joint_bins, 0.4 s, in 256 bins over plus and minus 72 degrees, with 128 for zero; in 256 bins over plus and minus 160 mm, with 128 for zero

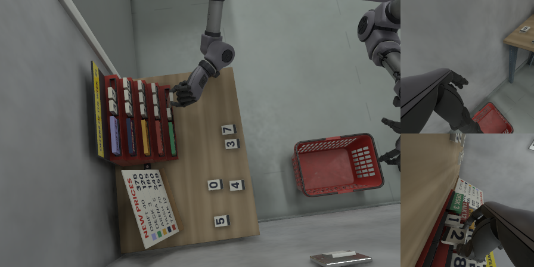R joints -42 12 91 -116 -48 77, 247 -406 78, 31 -90 -32, 94 22 28, 19, tips 17 22 124, 22 66 125, 5 45 65, -12 42 58, -28 39 53. L joints -12 -3 138 -2 -99 5, 334 257 187, -17 -8 -98, -98 -10 18, 96, tips 15 12 123, 26 -105 124, 5 -106 125, -16 -106 122, -40 -102 103. Torso joints 541. Base. Camera 590 -263 1101, -22 -3 -98, -13 99 0

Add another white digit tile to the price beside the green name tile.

129 128 125 125 127 128 10 128 128 128 128 128 128 128 128 128 128 128 128 128 128 128 128 128 128 128 128 128 255 128 128 128 128 128 128 128 128 128 128 128 128 128 128 128 128 128 128 128
